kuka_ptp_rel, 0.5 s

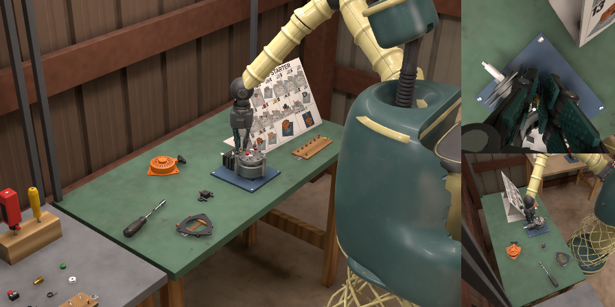R joints 127 23 21 103 -52 -40 101, 740 -225 92, -1 0 -100, -88 -48 1, 12. Torso joints 707. Base. Camera -510 1472 1279, 53 -69 -50, -79 -61 0

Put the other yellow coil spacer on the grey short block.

PTP_REL {A1 0.00, A2 0.03, A3 -0.03, A4 0.04, A5 0.00, A6 0.08, A7 -0.02}
GRIP(27.2)
